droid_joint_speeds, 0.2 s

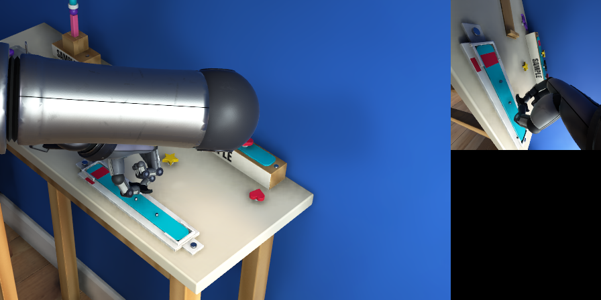R joints 80 36 56 127 23 93 -84, 382 -105 830, 3 -42 -91, 100 6 0, 2, tips 14 26 90, 16 45 92, 5 37 56, -9 35 50. Torso joints 818. Base. Camera -167 -721 1612, 58 49 -65, 68 -73 6

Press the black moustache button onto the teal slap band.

[-0.07, -0.07, -0.01, -0.07, 0.00, 0.03, 0.09, 1.00, 0.000, 0.000, 0.000, 0.000, 0.000, 0.000, 0.000, 0.000, 0.000, 0.000, 0.000, 0.000, 0.000, 0.000, 0.000, 0.00]
